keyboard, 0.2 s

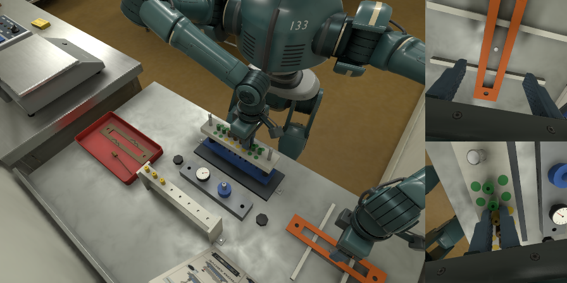R 67 579 410, 0 100 0, -63 0 -78, 11. L 272 628 151, -2 100 0, -63 -1 -77, 79. Base. Camera 730, -5 81 59, 100 6 0

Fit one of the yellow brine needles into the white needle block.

R> z15
